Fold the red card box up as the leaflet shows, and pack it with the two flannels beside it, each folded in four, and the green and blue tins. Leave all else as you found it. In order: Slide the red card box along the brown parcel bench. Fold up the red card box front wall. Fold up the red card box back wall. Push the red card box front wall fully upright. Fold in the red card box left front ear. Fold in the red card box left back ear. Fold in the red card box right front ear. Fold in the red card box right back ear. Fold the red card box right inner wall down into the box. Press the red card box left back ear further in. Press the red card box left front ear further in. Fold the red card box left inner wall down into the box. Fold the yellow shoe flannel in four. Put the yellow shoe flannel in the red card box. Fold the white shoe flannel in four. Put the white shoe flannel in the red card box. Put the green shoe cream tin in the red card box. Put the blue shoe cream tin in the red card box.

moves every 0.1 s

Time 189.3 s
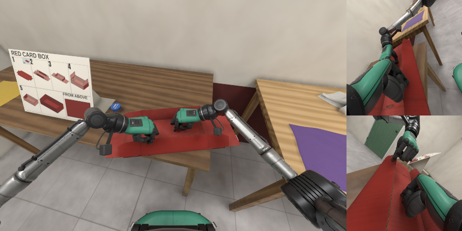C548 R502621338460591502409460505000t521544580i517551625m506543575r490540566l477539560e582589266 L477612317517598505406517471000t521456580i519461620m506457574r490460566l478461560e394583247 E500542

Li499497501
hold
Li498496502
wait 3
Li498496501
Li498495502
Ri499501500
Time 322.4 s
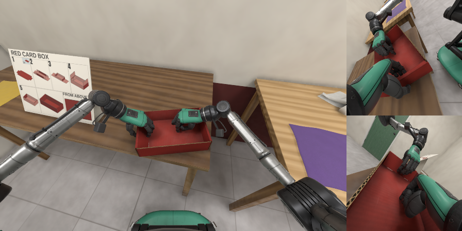C548 R503620338456590503411456506000t521544581i519540621m506544574r490540567l477538559e580592262 L463617328495600499401495489037t516473623i521422625m504421625r488419621l472424609e395576262 E500542

Lt500498500i500505500l500502500
Li500505500m500503500
Ri499500500 Lt500498500i500506499m500503499
Ri499501500 Ll500502500
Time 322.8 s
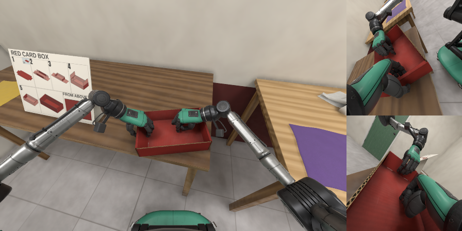C548 R503620338456590503411456506000t521544580i519540621m506544574r490540567l477538559e580592262 L463617328495600499401495489033t516471623i520424626m504423625r488420621l472426609e395576262 E500542

Li500506499m500503499
Lt500499500m500502500
Lm500502500
Lm500502500l500501500
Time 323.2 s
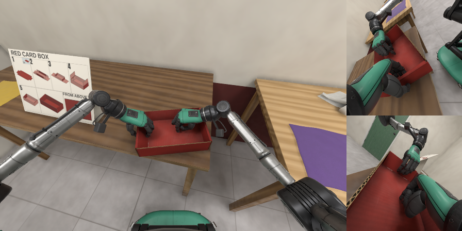C548 R503620338456590503411456506000t521544581i519540621m506544574r490540567l477538559e580592262 L464617328495600499401495489030t516470623i520425625m504424625r488420621l472428609e395576262 E500542

Lt499499500
Li500505500m500502500
Lt500499500
Ri499500500 Lt500499500i500506500m500503500l500501500
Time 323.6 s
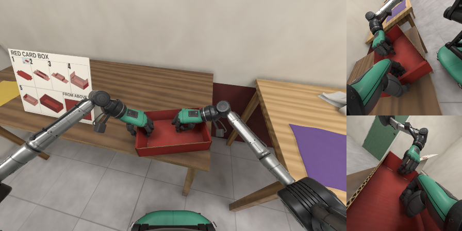C548 R503620338456590503411456506000t521544581i519540621m506544574r490540567l477538559e580592262 L464617328495600499401495489029t515468623i520426626m504425625r488420621l472428609e395576262 E500542

Lt500499500i500506499
Lt500498500l500502500
Ri499499500 Li500506499m500503500
Lm500503499
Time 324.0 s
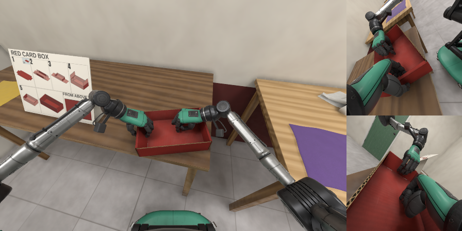C548 R503620338456590503411456506000t521544581i519540621m506544574r490540567l477538559e580592262 L463617328495600499401495489026t515467623i521427626m504427626r488420621l472430609e395576262 E500542

Lt500497499i500506499r500501500l500501500
Ri499500500 Lt500496499i500507499m500503499
Lt500495499
Ri499501500 Lt501494498i500507499r500501500
